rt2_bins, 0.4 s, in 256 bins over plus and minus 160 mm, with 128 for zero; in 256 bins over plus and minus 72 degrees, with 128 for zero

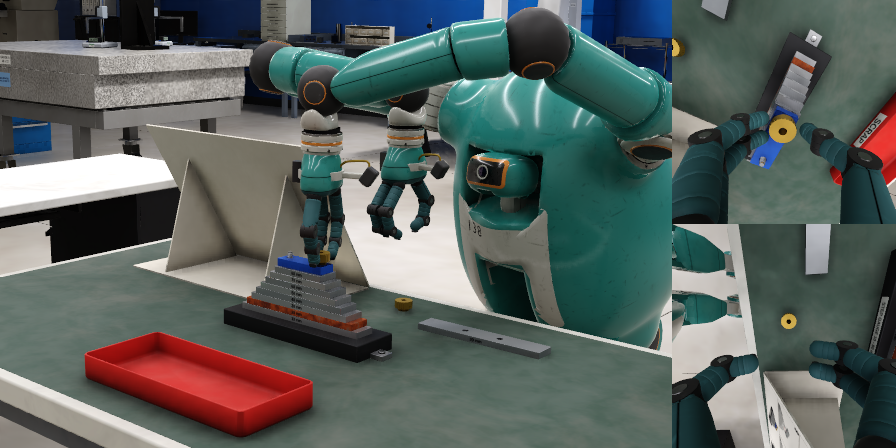R 316 -48 123, -1 0 -100, 98 18 -1, 47, tips 0 -33 129, 12 32 131, -12 31 130. L 529 1 136, 1 -1 -100, 83 55 0, 32, tips 0 25 145, 12 -24 146, -12 -24 146. Base. Camera 1453 1155 499, -62 -75 -21, -77 64 1

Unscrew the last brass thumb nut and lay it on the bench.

0 128 128 128 128 128 128 159 128 128 128 128 128 128 128 128 128 128 127 128 129 128 37 189 128 128 129 128 128 128 128 128 128 128 128 128
